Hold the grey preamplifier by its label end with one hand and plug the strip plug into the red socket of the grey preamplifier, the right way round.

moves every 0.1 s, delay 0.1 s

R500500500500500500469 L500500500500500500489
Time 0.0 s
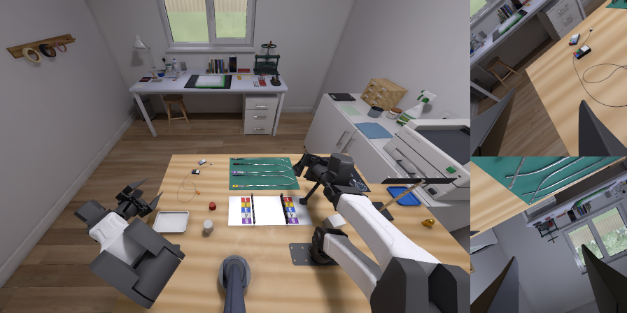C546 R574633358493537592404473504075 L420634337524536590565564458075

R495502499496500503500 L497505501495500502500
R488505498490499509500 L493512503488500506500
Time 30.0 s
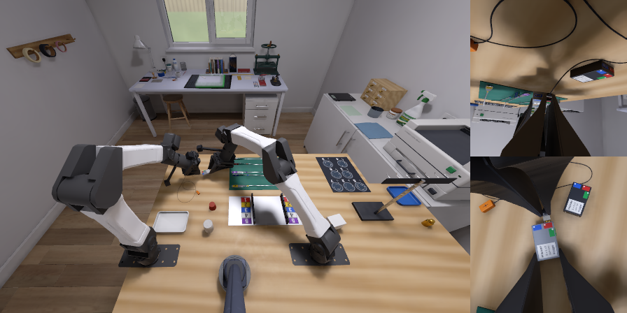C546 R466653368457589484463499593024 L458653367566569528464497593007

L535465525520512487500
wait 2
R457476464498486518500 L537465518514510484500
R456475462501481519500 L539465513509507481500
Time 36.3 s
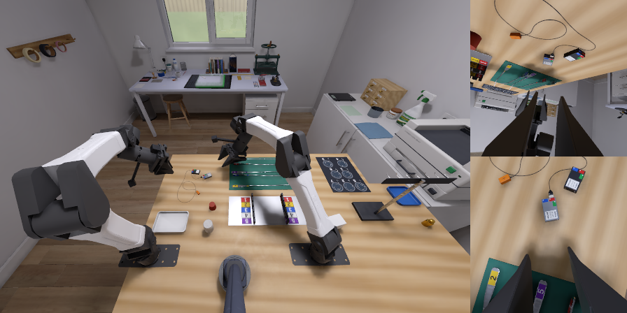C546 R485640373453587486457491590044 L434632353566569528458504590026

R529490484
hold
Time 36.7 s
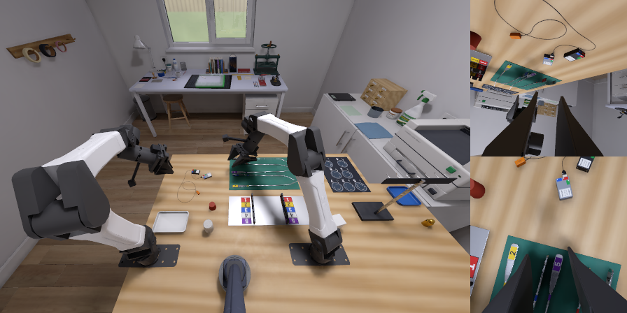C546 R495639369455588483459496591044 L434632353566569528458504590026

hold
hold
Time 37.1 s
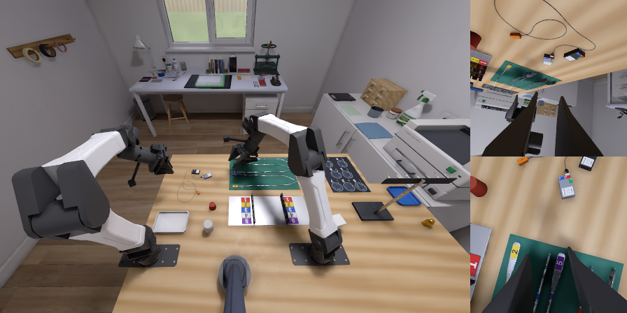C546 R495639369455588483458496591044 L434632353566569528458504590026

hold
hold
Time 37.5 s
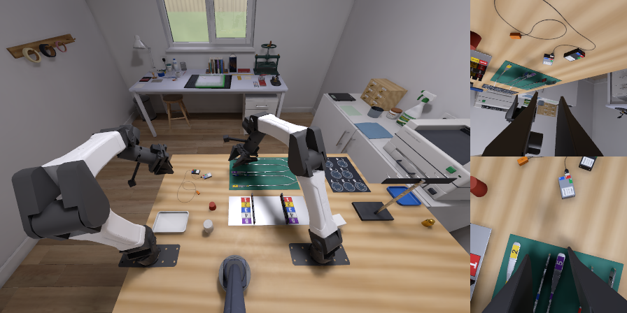C546 R495639369455588483458496591044 L434632353566569528457504590026

done
